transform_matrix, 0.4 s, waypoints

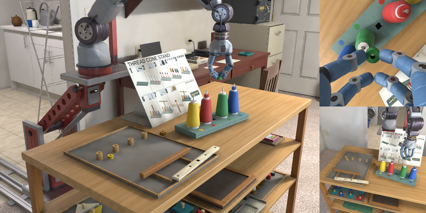R 781 188 213, 0 -1 -100, -78 -63 1, 16, tips 18 -15 146, 18 16 147, -18 9 144, -18 -7 144. Base. Camera 1521 -1093 564, -61 73 -32, 77 64 0
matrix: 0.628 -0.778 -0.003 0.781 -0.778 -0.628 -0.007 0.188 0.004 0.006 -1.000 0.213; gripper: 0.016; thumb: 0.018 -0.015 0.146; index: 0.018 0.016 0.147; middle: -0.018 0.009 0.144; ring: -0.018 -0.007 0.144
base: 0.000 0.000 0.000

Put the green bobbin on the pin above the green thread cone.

matrix: 0.641 -0.768 0.003 0.782 -0.768 -0.641 -0.002 0.217 0.003 -0.001 -1.000 0.192; gripper: 0.000; thumb: 0.018 -0.010 0.144; index: 0.018 0.009 0.144
